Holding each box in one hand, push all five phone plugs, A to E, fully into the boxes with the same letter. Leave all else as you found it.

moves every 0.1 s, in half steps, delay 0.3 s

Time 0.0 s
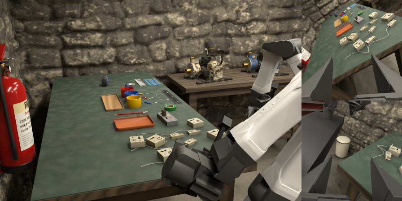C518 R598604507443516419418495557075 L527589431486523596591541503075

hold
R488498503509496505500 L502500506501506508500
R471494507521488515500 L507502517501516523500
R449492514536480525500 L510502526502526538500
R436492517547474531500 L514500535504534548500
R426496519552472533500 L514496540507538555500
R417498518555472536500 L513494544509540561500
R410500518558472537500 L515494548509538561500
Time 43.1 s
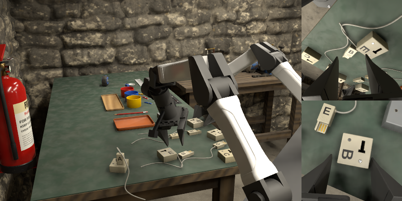C518 R554633568458584466445506583074 L523617487534591525411522539052

L521530522506546510500
L514526509502530506500
hold
L503514501
L502514499
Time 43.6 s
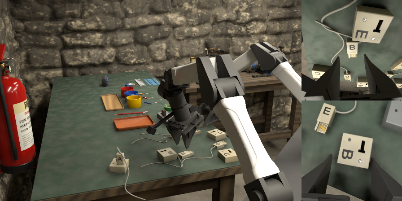C518 R554633568458584466445506583074 L530623495533593519443503582047

R504514500501500497460
R504514500501500497460
R505512502499500498460
R504512500499500498490
R504504499499500498490 L502514499
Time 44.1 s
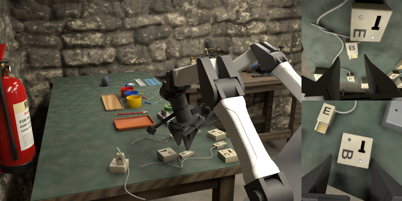C518 R554633568458584466445506583072 L531624496533593518447502585047

R500472500500500500490 L506522500499500503500
R496438501501500502500 L510534498499496503500
R496434506 L511540496497496503500
L506532498500498504500
L501520504
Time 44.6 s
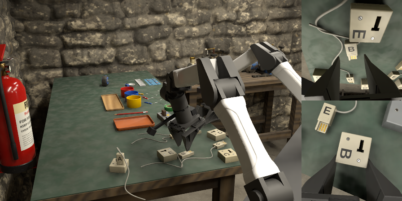C518 R554633568459584466445507583056 L531625496532593518447502585047

L501514502
L503506501501500502500
hold
hold
hold
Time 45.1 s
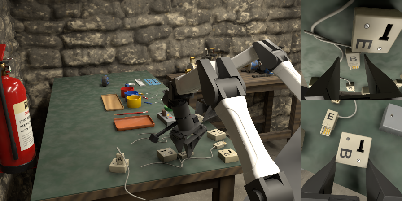C518 R555628568459585465445508583056 L532632496530593519446501584047

L502500499500500500460
L502500499500500500460
L504500500501500502462
hold
R493470505 L501496497
R497450503 L502470499
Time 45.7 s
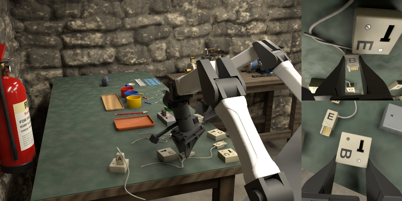C518 R555628568459585465445508583056 L532632496530593519446501584025

R501430502507500506500 L504438500499500498500
R501422487516494502500 L501406504502500499500
R504428477528486500500 L504392505506498500500
R506438461537480496500 L514400499503486492500
R507448448541476495500 L527420492499470481500
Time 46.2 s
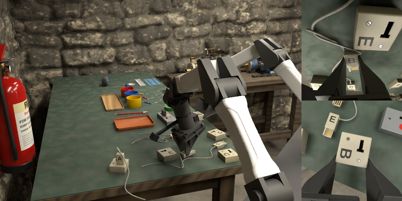C518 R555623567459585466445507583056 L532629495531594517445503584024

R508454439547474494500 L535444486493456471500
R508456439550474495500 L538458483488448464500
R510456438552474496500 L538466481486442460500
R511456440554474496500 L538468481483440457500
R512458437557472497500 L539470478480440454500
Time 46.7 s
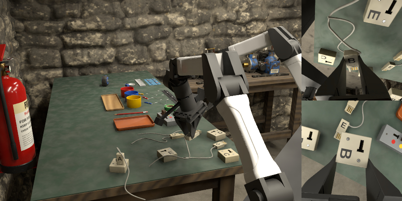C518 R556611558466593486432486572056 L537612493538590520433512573024

R510458438555472498500 L538474483478440455500
R512460437555472498500 L540476486475440454500
R511460442556472499500 L539476491475444454500
R513462441556474499500 L537472496476448456500
R511460440552474501500 L535468501477452458500
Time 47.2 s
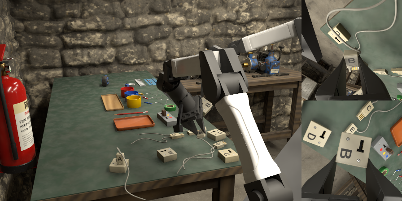C518 R559602543470593521417463543055 L546608488557577528418549529024

R509462442549476500500 L532462509480458461500
R507466448548478501500 L531458518482466466500
R506472457544482502500 L531448535490478480500
R505476464538484502500 L528440549496490491500
R504478477525490503500 L529440551
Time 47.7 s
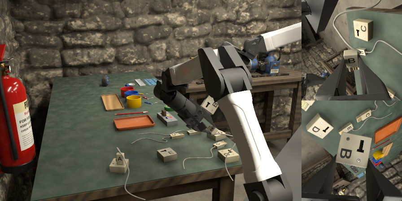C518 R561595528463577552411455505055 L555604488568562539439577482024

R503478490513496506500 L527452545
L518480525497500497500
R500488500
hold
hold
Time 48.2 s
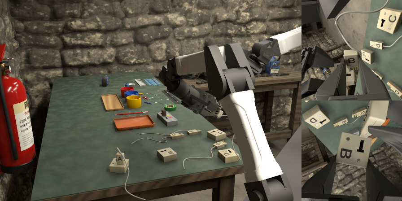C518 R562591520457563565412457483055 L561591497569558544448581474024

hold
hold
hold
hold
hold
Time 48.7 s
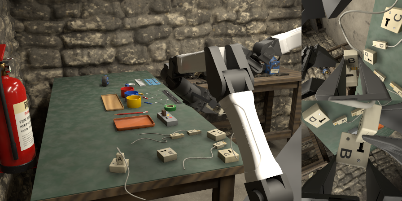C518 R562590520456562565412456483055 L562591498569558543449581473024

hold
hold
hold
hold
L504492509503498501500
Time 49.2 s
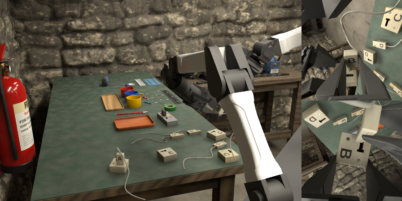C518 R562590520456562565412456483055 L562591498569558543449581473024

L504482516505494502500
L502478516508494503500
L503476512508496503500
L504476505
hold
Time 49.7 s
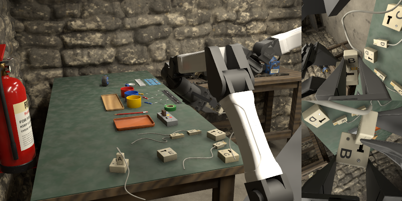C518 R562590520456562565412456483055 L562590500568558545449581473024

hold
hold
R501492502503500503500 L505482502506500500500
L506478504508500499500
R501492502504498500500 L507476506510502498500
R501492502 L507480506
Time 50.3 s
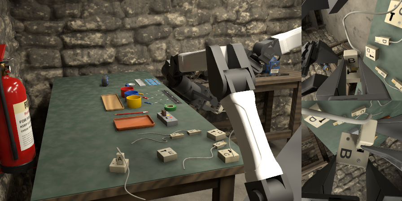C518 R562590520456562565412456483055 L562589501567557547449582473024

L506480504508502499500
hold
hold
hold
L504484500506502500500
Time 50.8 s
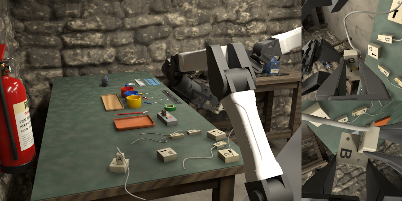C518 R563590520456562565411458481055 L563588502568555548449583476024

R500490500504502505500 L503486501509504501500
R500486500507504506500 L504488500510504503500
R501486502507504506500 L504488500510504503500
hold
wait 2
R500490500 L504488500505504502500
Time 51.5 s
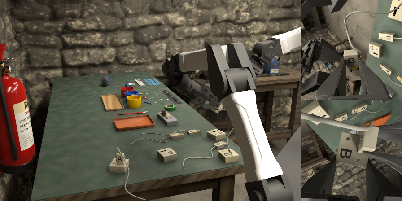C518 R563589521457560568412457481055 L562588503568555549448583479024

R500490500503502503500
R500488500504502505500 L503488501507504502500
R500488500506502504500 L503490501
hold
hold
hold
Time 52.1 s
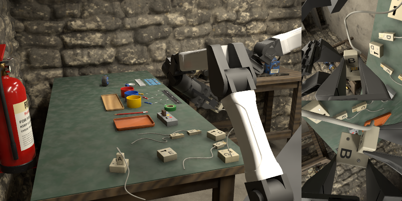C518 R563589521457559568412457481055 L562587502568555549447583481024

R501492502 L503492501505502502500
L501494502
R501492502500502504500 L499496503504500505500
R499492503
R498492501500502504500 L500496500
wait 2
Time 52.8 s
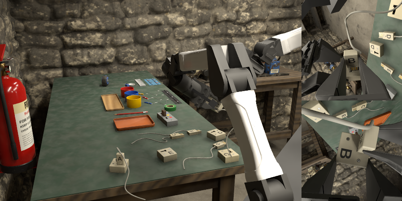C518 R563589521457558569412457481055 L562588503568555549446582482024

R499492503
R499494498 L499494503
R497498482496496501500 L492496512506498504500
R496506463491488499500 L482498526511496506500
R495516427481474495500 L460496552524492516500
R494524388468460491500 L435494580538486526500
R499532352456448487500 L413486606553482537500
R507540321446438483500 L394478628566480547500
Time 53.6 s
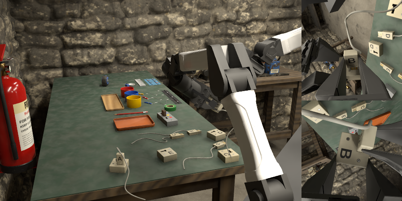C518 R563589519456559568412457481055 L561588503566556550446582481024

R509540316446436483500 L393474631569480548500
R508538318
hold
R507536332451442485500 L404472617563482544500
R500526375463456489500 L429482588547488533500
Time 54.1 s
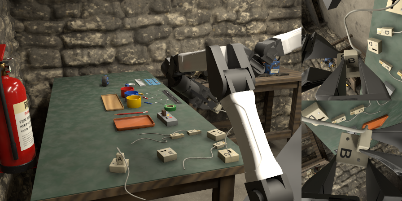C518 R563589517455561565412457479055 L559589505564556552445581481024

R496514424479472495500 L459490555529494519500
R494502464491486499500 L483492528514496507500
R496492495501498502500 L500494506501500497500
R497488514506506504500 L512494493494500491500
R498484527509510505500 L519494482489502487500
R500484528509510505500 L518494480
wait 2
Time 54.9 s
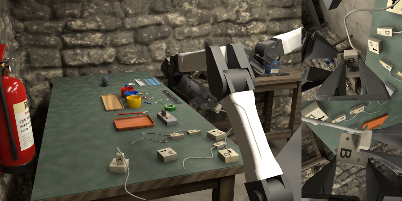C518 R563589518456558568412456480055 L561589505566555551446582482024

R499492513505504502500 L511498489493500492512
R500496504503502501500 L506502498499500496500
R499498503501502502500 L504502500499500498500
L504498499
L495490493
R499500509499502503500 L487482488
R502514532486510503500 L474470484502502499500
